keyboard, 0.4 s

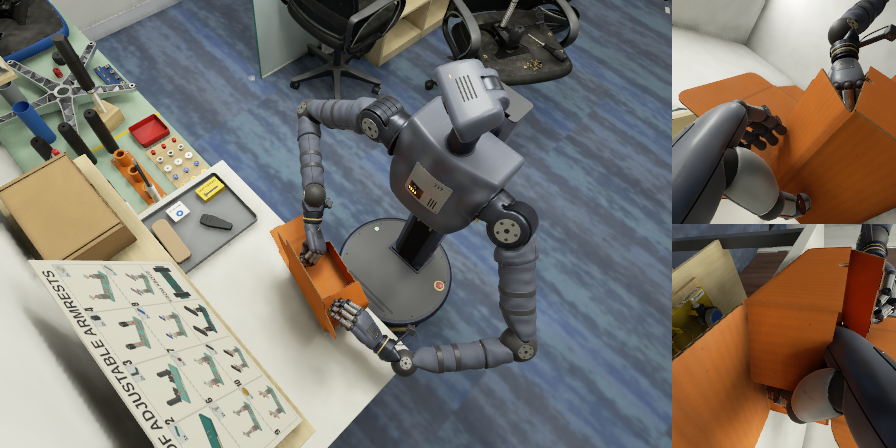R -15 1253 498, -54 70 -47, 66 1 -75, 0, tips 16 40 123, 21 52 126, 5 50 125, -12 48 122, -27 48 109. L 102 1187 309, -74 57 36, 33 77 -55, 68, tips 15 -6 125, 21 -92 125, 4 -87 126, -13 -88 122, -27 -90 109. Base. Camera 2015, 7 89 45, 100 -7 0

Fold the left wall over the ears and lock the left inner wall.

R> middle 0 -6 -4 L> a2 f10 w4 k6 e1 l5 x15 thumb 1 -12 0 index -1 8 1 middle 0 4 0 ring 0 2 0 little 0 2 0
